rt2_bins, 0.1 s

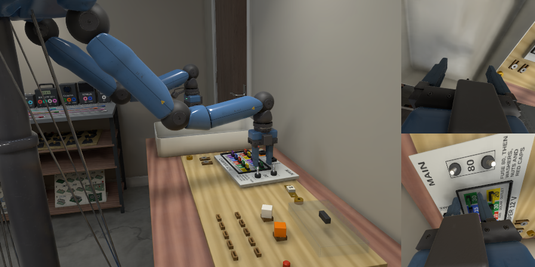R 591 -407 53, 0 0 -100, -90 44 0, 42. L 616 20 134, 0 0 -100, -34 -94 0, 94. Base. Camera -293 -1116 497, 62 74 -28, 76 -65 -4

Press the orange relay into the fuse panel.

0 127 128 130 128 128 128 140 128 128 128 128 128 128 0 128 128 128
